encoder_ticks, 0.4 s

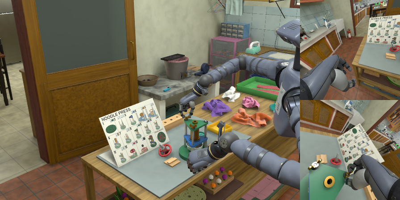R joints 86 54 -96 110 56 -57 53, 564 -194 229, 0 0 -100, 97 24 0, 9, tips 14 30 124, 15 64 126, 6 43 74, -10 40 66, -21 39 60. L joints -19 73 10 130 58 -52 58, 441 300 235, 7 -42 -91, -99 -17 0, 15, tips 15 -26 124, 15 -68 125, 7 -43 74, -10 -40 66, -22 -39 59. Torso joints 786. Base. Camera 317 1412 978, 25 -89 -37, -97 -26 -3
3027,2658,954,3296,2681,1403,2657,9,14,30,124,15,64,126,6,43,74,-10,40,66,-21,39,60,1837,2878,2164,3532,2706,1455,2712,15,15,-26,124,15,-68,125,7,-43,74,-10,-40,66,-22,-39,59,786,0,0,2048

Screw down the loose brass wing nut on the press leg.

3009,2509,979,3265,2591,1002,3220,7,16,30,124,15,63,125,7,43,74,-10,40,66,-21,39,60,1837,2878,2165,3532,2707,1454,2712,15,15,-26,124,15,-68,125,7,-44,74,-10,-40,66,-21,-39,59,785,0,0,2048
